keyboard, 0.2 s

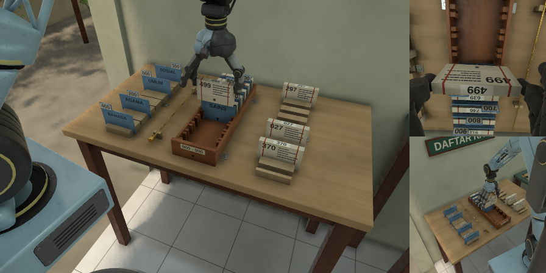R 24 443 782, -1 100 0, -91 -1 40, 119, tips 0 -73 176, 30 98 175, 0 68 179, -30 95 176. Base. Camera 613, -1 64 77, 100 2 0

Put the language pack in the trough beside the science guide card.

> f26 x15
